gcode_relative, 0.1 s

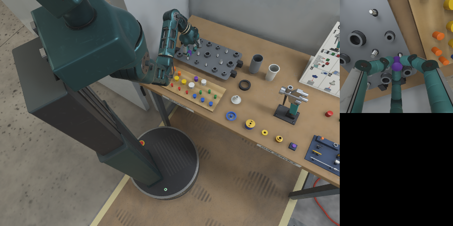R 427 264 78, -1 -1 -100, -88 47 0, 15, tips 0 -14 152, 14 8 152, -15 8 152. Base. Camera 44 -425 981, 11 43 -90, 86 -49 -13

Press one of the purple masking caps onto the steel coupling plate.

G91 G1 X16.0 Y13.5 Z0.2 A-0.1 B-0.1 C1.5 S0.8
